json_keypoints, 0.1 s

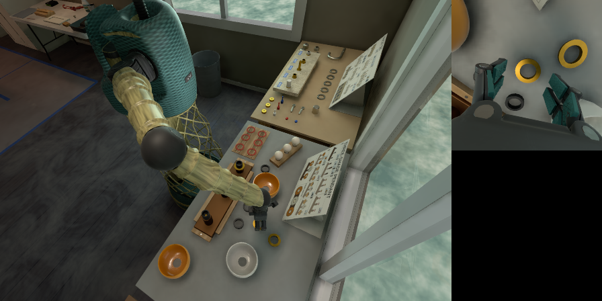R 716 -378 65, 1 0 -100, 45 -90 0, 80. Base. Camera 828 -752 1144, -33 51 -80, 90 43 -10
{"arm": {"points": [715.1, -377.8, 184.8, 693.6, -333.3, 64.6, 738.0, -422.5, 64.9]}, "base": [0.0, 0.0, 0.000]}

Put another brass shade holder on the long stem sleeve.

{"arm": {"points": [714.9, -379.6, 169.3, 693.4, -335.1, 49.2, 737.8, -424.3, 49.5]}}
